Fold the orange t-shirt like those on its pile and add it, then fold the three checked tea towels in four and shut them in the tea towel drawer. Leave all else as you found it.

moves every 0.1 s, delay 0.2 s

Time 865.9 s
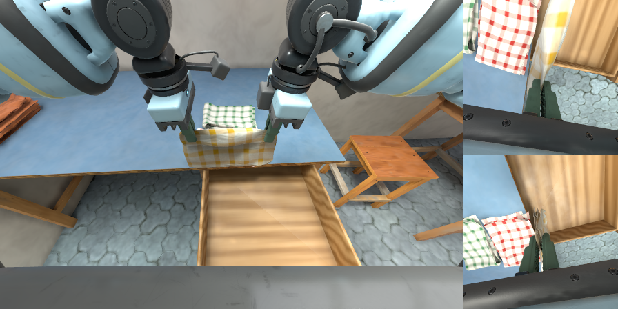C552 R522563314493600505500505400007e597526292 L477563313507599507501507400004e400525291 E500552

hold
hold
hold
hold
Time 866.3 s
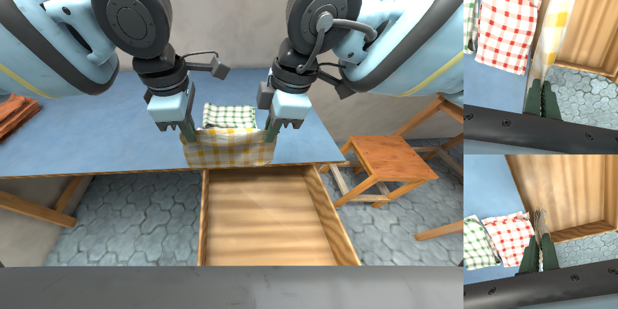C552 R522563314493600505500505400007e597526292 L477563313507599507501507400004e400525291 E500552

hold
hold
hold
hold
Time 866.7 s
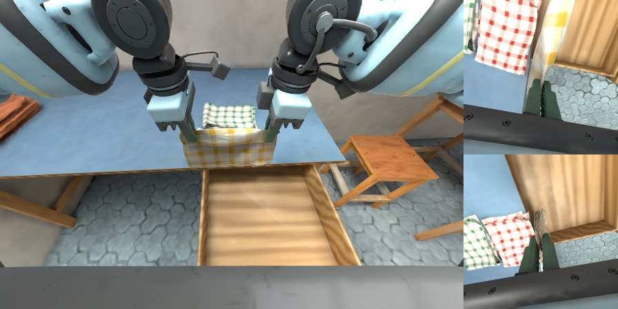C552 R522563314493600505500505400007e597526292 L477563313507599507501507400004e400525291 E500552

hold
hold
R504502495498500500500 L504502495498500500500
R509504489497500500500 L509504489496500500500
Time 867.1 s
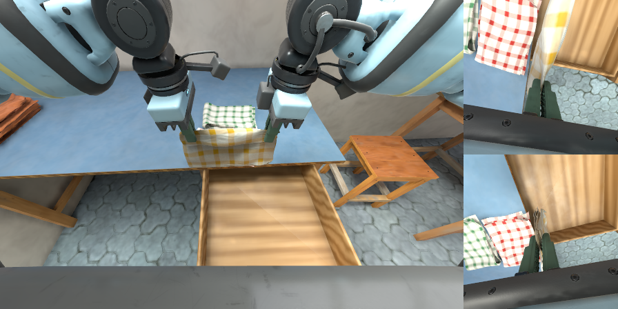C552 R522563314493600505500505400007e597526292 L477563313507599507501507400004e400525291 E500552

R514506484495500500500 L513507483494500500500
R516507480494499500500e517500491 L516508479493499500500e506504503
R516509478493499500500e518496489 L516510478492499500500
R516509478493499500500e518499489 L515510478492500500500
